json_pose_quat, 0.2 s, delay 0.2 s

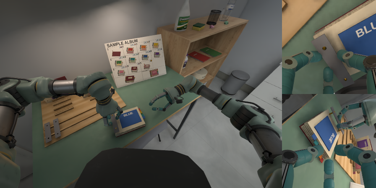R 477 -38 81, -41 85 -33, 68 52 51, 22, tips 0 -19 146, 17 9 147, -16 9 146. L 394 169 56, 0 -3 -100, 43 -90 2, 28, tips 0 24 147, 17 -12 146, -18 -12 146. Base. Camera 107 5 559, 68 4 -73, 5 -100 0
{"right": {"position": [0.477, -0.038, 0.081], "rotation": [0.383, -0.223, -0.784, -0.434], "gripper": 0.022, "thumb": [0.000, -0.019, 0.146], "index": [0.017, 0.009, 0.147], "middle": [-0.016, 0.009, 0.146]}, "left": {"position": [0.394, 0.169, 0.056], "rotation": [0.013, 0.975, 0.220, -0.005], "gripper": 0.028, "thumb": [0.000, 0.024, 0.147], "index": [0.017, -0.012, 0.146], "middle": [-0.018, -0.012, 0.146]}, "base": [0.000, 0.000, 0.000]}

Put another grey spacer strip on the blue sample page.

{"left": {"position": [0.394, 0.169, 0.044], "gripper": 0.014, "thumb": [0.000, 0.021, 0.146], "index": [0.015, -0.010, 0.145], "middle": [-0.016, -0.010, 0.145]}}
